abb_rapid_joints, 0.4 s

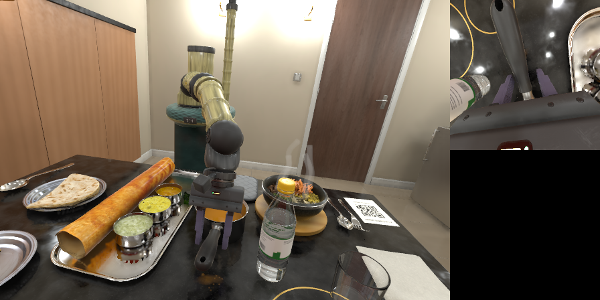R joints -22 83 2 29 -11 51 29, 770 267 54, 32 0 -95, -2 -100 0, 47. Torso joints 678. Camera 1145 326 391, -94 -12 -32, -15 99 8
MoveAbsJ [-22.4,83.0,1.7,29.0,-11.3,51.5,29.1], vmax, fine, tool0;
g_MoveTo 47.5;
Set_torso [677.5];

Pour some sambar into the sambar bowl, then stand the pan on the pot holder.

MoveAbsJ [-22.4,83.0,1.7,28.9,-11.3,51.6,29.0], vmax, fine, tool0;
g_MoveTo 0.0;
